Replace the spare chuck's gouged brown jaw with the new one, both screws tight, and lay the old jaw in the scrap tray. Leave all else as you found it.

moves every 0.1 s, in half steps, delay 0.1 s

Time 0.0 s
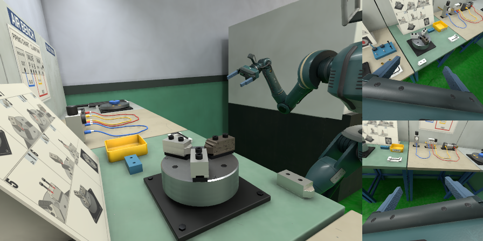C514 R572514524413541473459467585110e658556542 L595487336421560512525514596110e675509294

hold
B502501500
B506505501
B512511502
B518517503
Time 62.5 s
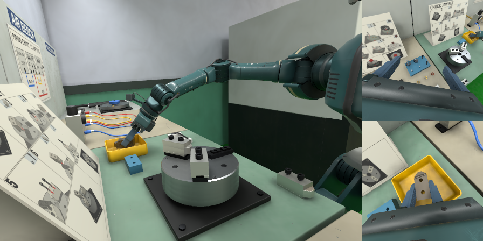C514 R445559407433574495493500600031e540500455 L553487269420560508520514597110e635510231

R500522500
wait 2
R500508500
hold
R500508500500500498519
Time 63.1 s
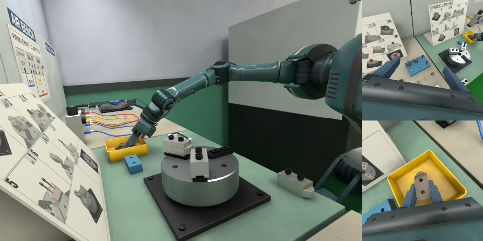C514 R445560407433574495493500600031e539501455 L553487269420560508520514597110e636510231

hold
hold
hold
hold
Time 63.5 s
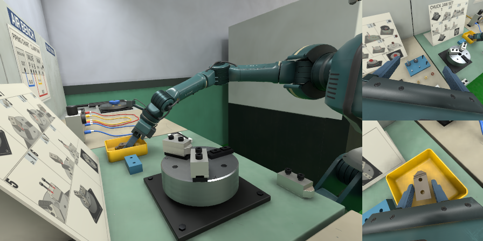C514 R445562407434575495493500600050e539501454 L553487269420560508520514597110e635510231

hold
R502496502
R510476502
R518454501500498500500
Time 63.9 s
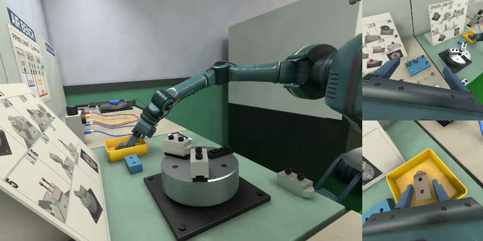C514 R446560408434575495493500600050e540500456 L553487269420560508520514597110e635510231

R536434495502494496500
R552424488504486492500
R571436474508470486500
R585460461513456478500e521470525
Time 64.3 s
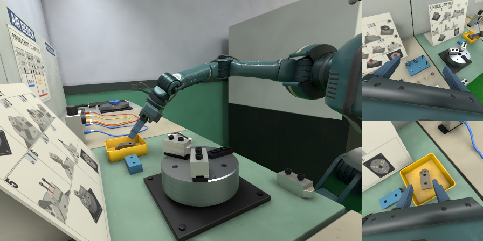C514 R457545405439578490481497598050e544493462 L553487269420560508520514597110e635510231

R604478449513444474500e517474519
R616490442511434474500
R622498440507430478500
R624500438503428480500
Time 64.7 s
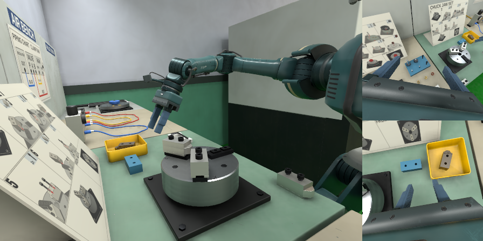C514 R481542393462589474439497579050e548490467 L553487269420560508520514597110e636510231

R624500438499426482500
R624500438492426486500
R626500438486426490500e506514510
R624500440480428491500e504516508
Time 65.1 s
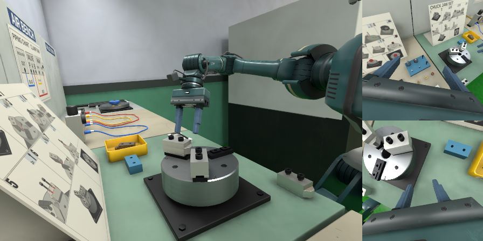C514 R507542380490589456407507535050e550492469 L553487270420560508520514597110e635510231

R624500438474428495500
R624500438470430499500
R622504440466434501500
R620508440462438503500
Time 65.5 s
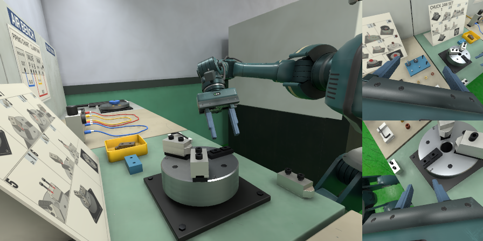C514 R534542366518578441402509483050e550499470 L553487269420560508520514597110e635510231

R602522441466452503500
R584536441474466503500e479536473
R558538448484480501500e477526469
R533534461492492500500e481518471
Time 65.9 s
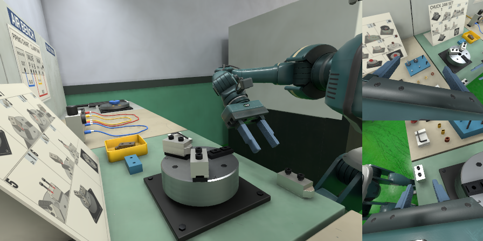C514 R552548354534567434410501456050e545506465 L553487269420560508520514597110e635510231

R515522478
hold
R500500500500500500500
hold
R502502498
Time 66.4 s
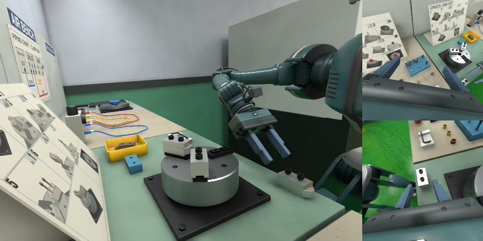C514 R554551351534566433411501455050e544507463 L553487269420560508520514597110e636509231

R508516486
R517532473498498500500
R519540463
R519540461
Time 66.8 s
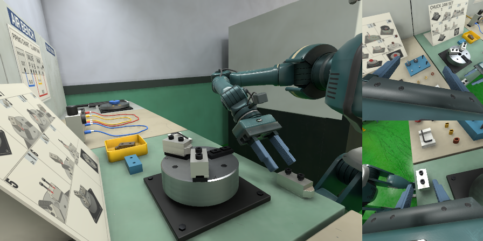C514 R556557346535565433411500454050e541510458 L553487269420560508520514597110e636509231

R517530471
R511518482
R504508492
hold
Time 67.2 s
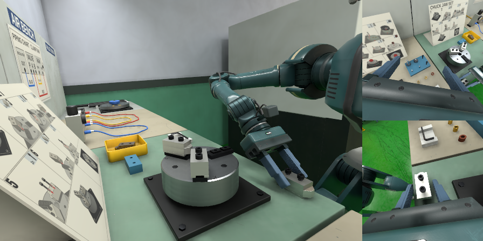C514 R559561342535565433411500454050e539512453 L553487269420560508520514597110e636509231

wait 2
R500500500500500500460
R500500500500500500460
R500500500500500500460
R500500500500500500461
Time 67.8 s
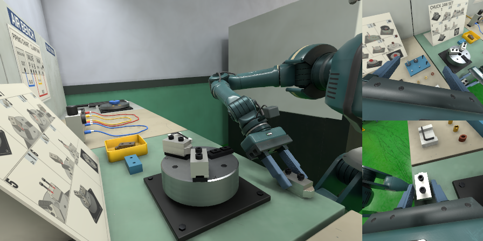C514 R559561342535565433411500454035e539512453 L553487269420560508520514597110e636509231

hold
hold
R500492500
R498478500
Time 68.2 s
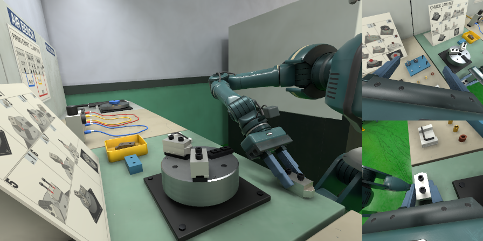C514 R559561342535565433411500454031e539512453 L553487269420560508520514597110e636509231

R488456502506512500500
R472438507518530499500
R456432511526548501500e502402496
R444440512528562503500e508392492
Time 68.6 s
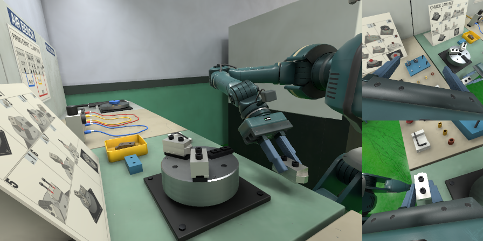C514 R553549343521573435404504474031e539498453 L553487269420560508520514597110e636509231

R438452512524570503500
R436460514518574505500
R433464516510576506500
R433466516504576508500
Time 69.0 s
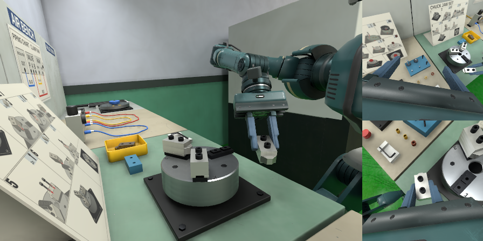C514 R537539347479582446406499535031e541481451 L553487269420560508520514597110e635510231

R434468514496576512500
R436468514487576516500
R439474516481570515500e497484470
R443482514477564517500e491494470
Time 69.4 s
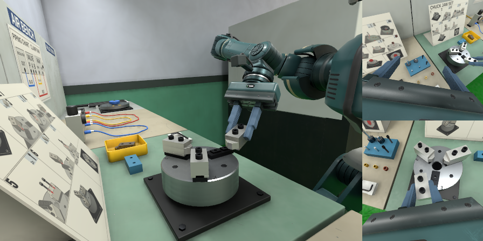C514 R525533350448574458433496574031e541476446 L553487269420560508520514597110e635510231

R456496511479548515500e489506470
R474514507486530510500
R486518506492516506500
hold
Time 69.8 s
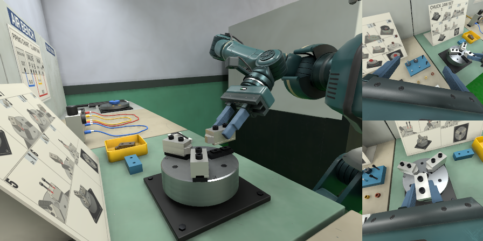C514 R518534351432564465455500589031e539478441 L553487269420560508520514597110e636509231

hold
hold
R502512500502500500500
R504522500502500502500
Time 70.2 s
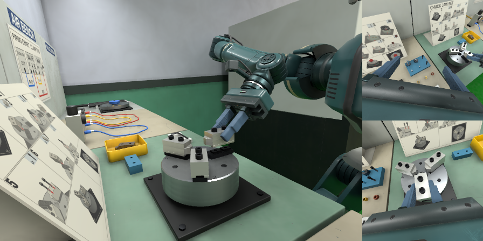C514 R518536351431564466455500589031e539479441 L553487269420560508520514597110e636509231

R502520500
R500512500
R500512500
R500512500
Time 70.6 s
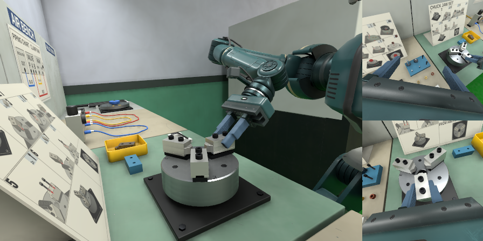C514 R518539351431564466455499589031e538481439 L553487269420560508520514597110e636509231

hold
hold
R500506500502500500510
R500506500502500500508
hold
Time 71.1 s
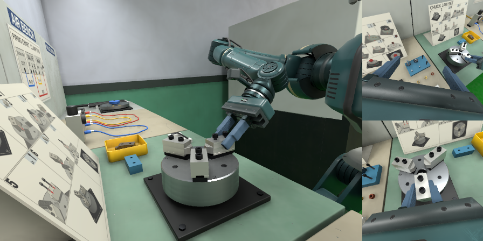C514 R518540351431564466455498589037e537481439 L553487270420560508520514597110e636509231

hold
R504498502
R516484507
R526470515
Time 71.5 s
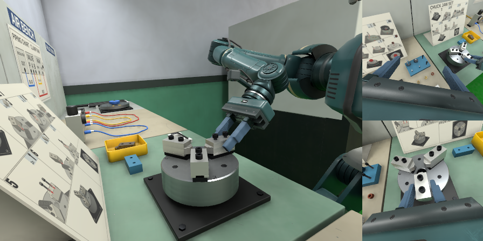C514 R519540352431564466455498589039e538481439 L553487269420560508520514597110e636509231

R527466523496504498500e515474523
R523470533492508494500
R512480558486516486500
R499492584479526477500
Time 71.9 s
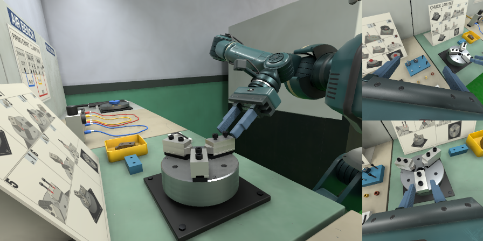C514 R524533358431564467459503591039e542478449 L553487269420560508520514597110e636510231

R485504602471536471500e552538624
R476512611467540469500e572550628
R472516613467544467500e584556621
R468520615467546467500e594556607
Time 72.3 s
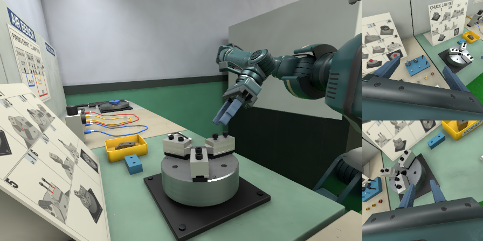C514 R521534380437571469488530595039e557488475 L553487269420560508520514597110e636509231

R466520613469546469500
R466520615471548469500
R466522615473548469500
R466524615473550469500
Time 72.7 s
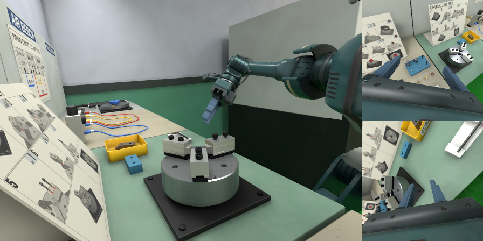C514 R514539405445579472529550582039e577499491 L553487270420560508520514597110e636509231

R462526613475552471500
R460532607477550473500
R461540591481544475500
R462546573485538479500
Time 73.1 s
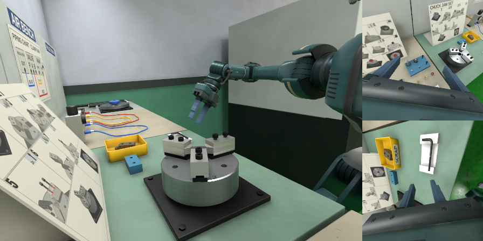C514 R505546431454585475569552550039e587504495 L553487270420560508520514597110e636509231

R469544541492524488500
R475538515496512496500
R486522502
R496508500
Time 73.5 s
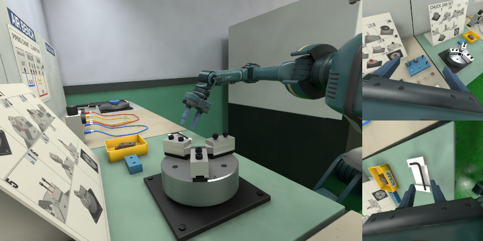C514 R500554437456587477578550539039e585504494 L553487269420560508520514597110e636509231

hold
hold
R492514498502500500473
R484528493
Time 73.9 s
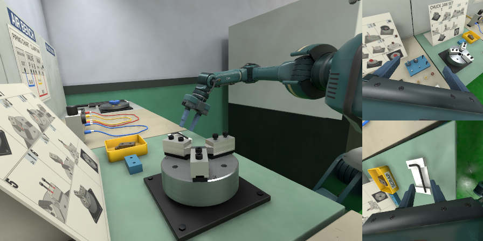C514 R499555437456587477577550539039e584504494 L553487269420560508520514597110e636509231

R484530493502500500500
R488522496502500500500
R492516498
R494514496
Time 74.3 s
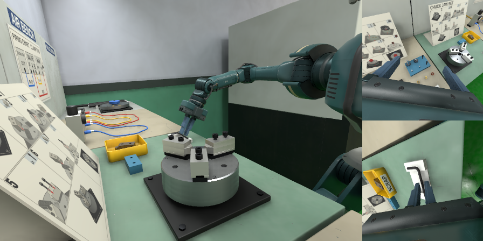C514 R497561435456587478577549540012e580504493 L553487269420560508520514597110e636509231

R496510498
hold
hold
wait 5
R498500500500500500488
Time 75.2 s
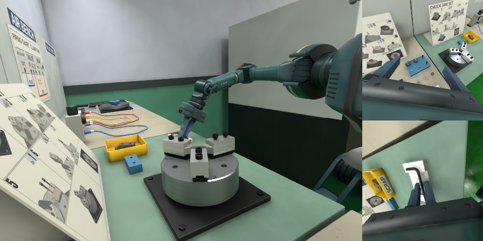C514 R496562435456587478577549540012e580504493 L553487269420560508520514597110e636509231

hold
R500500500
hold
R500494500
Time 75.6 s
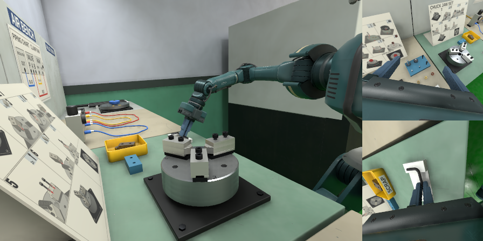C514 R496562435456587478577549540006e580504493 L553487269420560508520514597110e636509231

R500482500
R502466492502490502500
R505452480508474508500
R507444460515452517500
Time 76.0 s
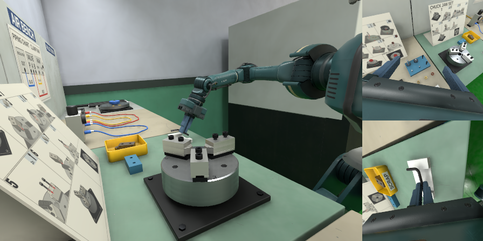C514 R496555433456586477572550548006e580503493 L553487270420560508520514597110e636509231

R514444440523428525500e492486494
R516448429529414531500e486482494 Le498504498
R517454425529410537500
R517460425529410541500
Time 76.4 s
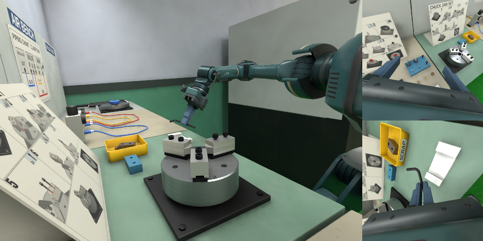C514 R500543417454581464510545589006e578500491 L553487269420560508520514597110e635510231

R517462425529412543500
R517464425530414547500
R517466423530416551500
R517466425530418553500e476480485
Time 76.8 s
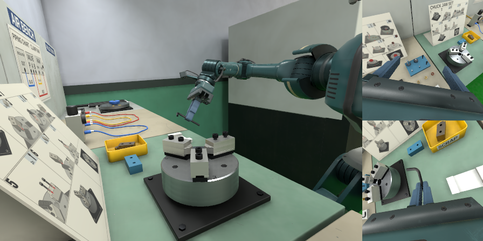C514 R503536402453575454449520584006e573498489 L553487269420560508520514597110e635510231

R518464427530420557500
R518464427530422559500
R519466425530424561500
R517466425530426565500
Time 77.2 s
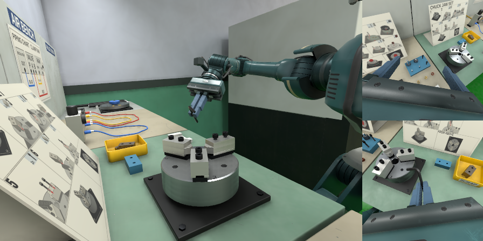C514 R507528386453567443412473540006e567494485 L553487269420560508520514597110e635510231

R517468425530428569500
R518470427530432571500e469478471
R518472427530434573500e469474469
R516476431528440569500
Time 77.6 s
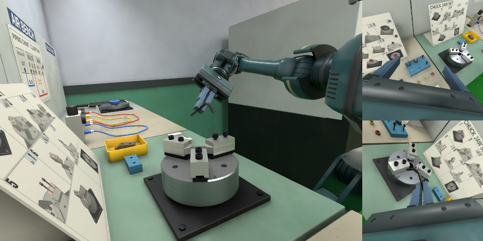C514 R510522370453557432434427484006e560489479 L553487269420560508520514597110e635510231

R516486439524450563500
R511498456516464549500
R507510474509478530500
R502514488506490514500
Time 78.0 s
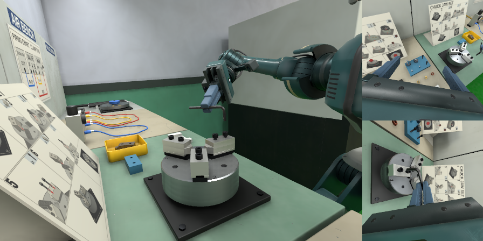C514 R513522359454550426473413458006e554488473 L553487269420560508520514597110e635510231

R502508496502496504500
hold
hold
hold
R498510500
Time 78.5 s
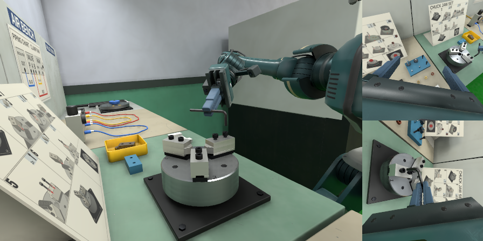C514 R513522359455550426474413458006e554489473 L553487269420560508520514597110e635510231

R496518500
R498518500
R500510500
R500506500
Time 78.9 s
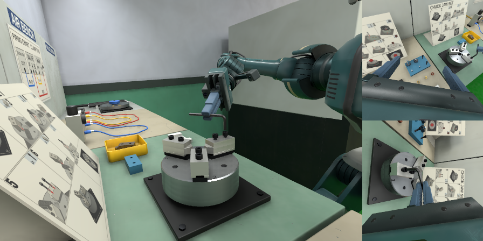C514 R512525359455550426474413458006e553491473 L553487269420560508520514597110e635510231

R500508500
R500508500
R500508500
R500504500502500502500
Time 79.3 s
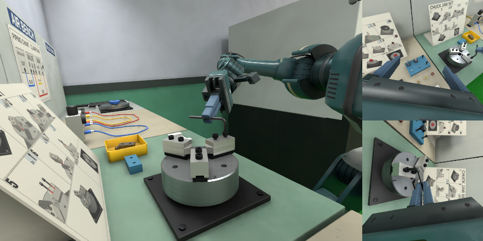C514 R512527359455549426474413458006e553492473 L553487269420560508520514597110e635510231

hold
hold
R500502500500500500510
R500502500500500500507
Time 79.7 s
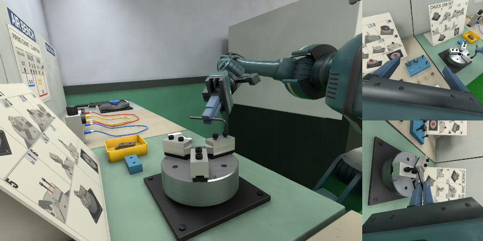C514 R512527359454549426475413458006e553492473 L553487269420560508520514597110e635510231

hold
R500500500
R500500502
R504494508
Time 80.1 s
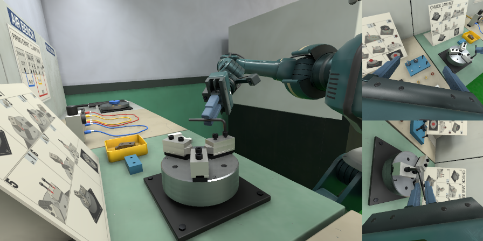C514 R512527359454550426475413457013e553492473 L553487269420560508520514597110e635510231

R510488514502500498500
R510486512512500492500e508464498
R504486502525500485500
R498486490537500477500
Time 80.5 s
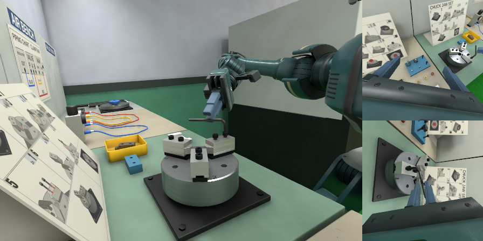C514 R514525361456556429471417452013e554485472 L553487270420560508520514597110e636509232

R497488484549500472500
R497488478555500468500
R497488476555500466500
R497494474555500466500
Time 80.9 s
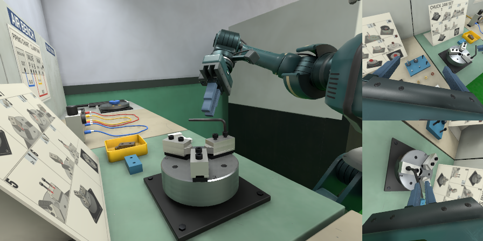C514 R513522357475588460454453425013e547470452 L553487269420560508520514597110e636509231

R497502474555500468500
R499518476549500472500
R499534480541500475500
R498546488527500485500
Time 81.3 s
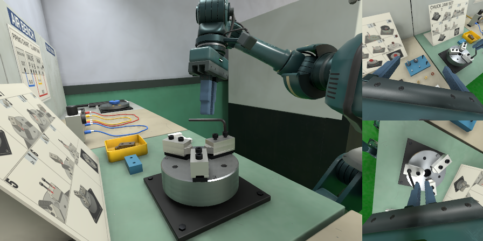C514 R513524352494599491449489415013e541468426 L553487269420560508520514597110e636509231

R500548498512502492500
R505532530504508498500e499502518
R512510558500512500500
R532498561500514500500
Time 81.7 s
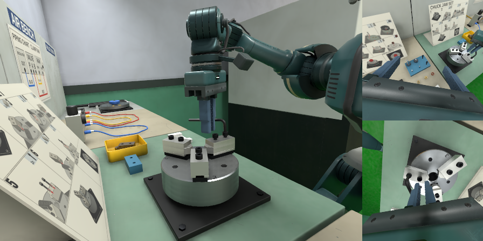C514 R514532355500600501446500416012e540469427 L553487269420560508520514597110e636509231

R553500544500514500500
R566500514500516500500
R566500488500516500500
R555500462500514498500
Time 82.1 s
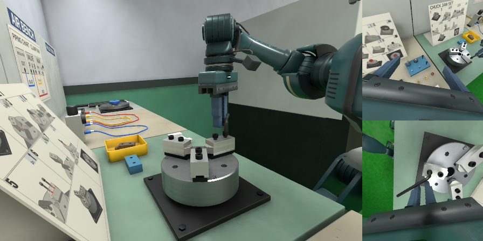C514 R525532362499600500436500423012e543466434 L553487270420560508520514597110e636509231

R536500441500514498500e502484444
R504500432500514498500
R476500435500516500500
R452500454500516500500
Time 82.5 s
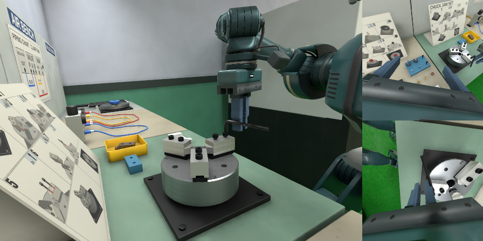C514 R530532350500600501428500430012e543464421 L553487269420560508520514597110e635510231

R435500478500514500500
R432500508498514500500
R439500534498514502500
R462500557500514502500
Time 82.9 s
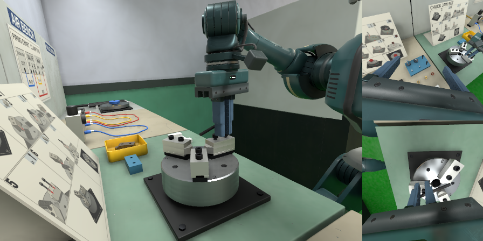C514 R517531347501600500421500439013e541468419 L553487269420560508520514597110e635510231

R488500568500516500500e506490556
R518500565500516500500e514482563
R544500552500514500500e518480557
R563500528500514500500
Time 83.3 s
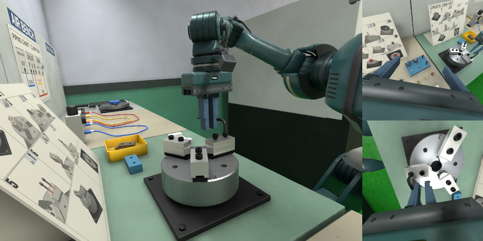C514 R517532360500600500414500449012e543465432 L553487270420560508520514597110e636509232

R568498500500514500500
R561498470502514498500
R544500447502516498500
R516500435500516500500
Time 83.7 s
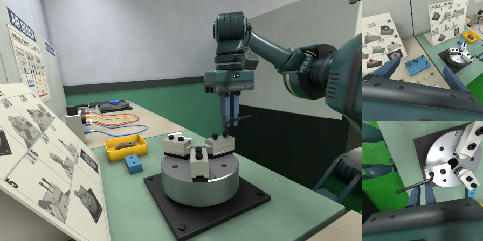C514 R530531358500600501409500458013e545461429 L553487270420560508520514597110e636509231

R488500432500514500500
R460500447500514498500e494510442
R441502466498514500500
R432500496498514502500
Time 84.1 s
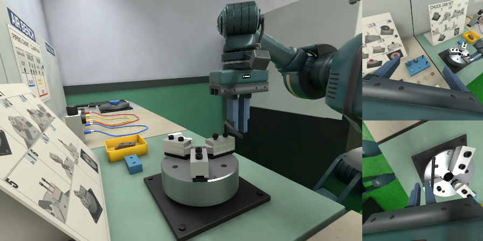C514 R524531345500600500405500470012e544463417 L553487269420560508520514597110e635510231

R435500524500514500500
R452500548500516500500
R476502565500516500500
R508500566500514502500
